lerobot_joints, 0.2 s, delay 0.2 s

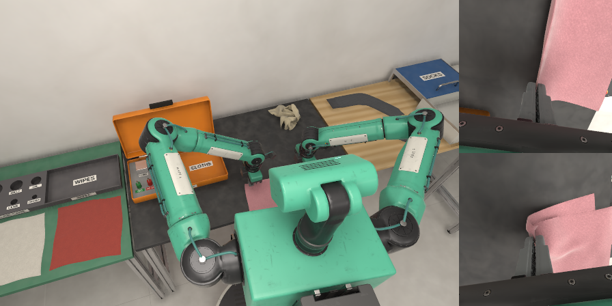R joints 99 44 -121 113 -93 65 -29, 511 -214 48, -1 -1 -100, -99 -12 1, 3. L joints 100 15 -121 107 92 -60 6, 485 20 45, -1 1 -100, -99 -12 1, 2. Torso joints 620. Base. Camera -169 224 1142, 60 -10 -79, -17 -98 0
{"right_j1.pos": 99.4, "right_j2.pos": 43.9, "right_j3.pos": -121.4, "right_j4.pos": 113.4, "right_j5.pos": -93.3, "right_j6.pos": 65.1, "right_j7.pos": -28.7, "right_grip.pos": 2, "left_j1.pos": 100.2, "left_j2.pos": 15.5, "left_j3.pos": -121.1, "left_j4.pos": 107.5, "left_j5.pos": 91.7, "left_j6.pos": -60.4, "left_j7.pos": 5.7, "left_grip.pos": 2, "t1.pos": 620.2, "forward.pos": 0.0, "left.pos": 0.0, "turn_left.pos": 0.0}

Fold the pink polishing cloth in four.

{"right_j1.pos": 96.3, "right_j2.pos": 37.2, "right_j3.pos": -118.9, "right_j4.pos": 97.7, "right_j5.pos": -88.1, "right_j6.pos": 64.9, "right_j7.pos": -38.3, "right_grip.pos": 2, "left_j1.pos": 97.5, "left_j2.pos": 15.3, "left_j3.pos": -120.4, "left_j4.pos": 93.8, "left_j5.pos": 95.9, "left_j6.pos": -61.6, "left_j7.pos": -8.0, "left_grip.pos": 1, "t1.pos": 618.7, "forward.pos": 0.0, "left.pos": -0.1, "turn_left.pos": 0.0}
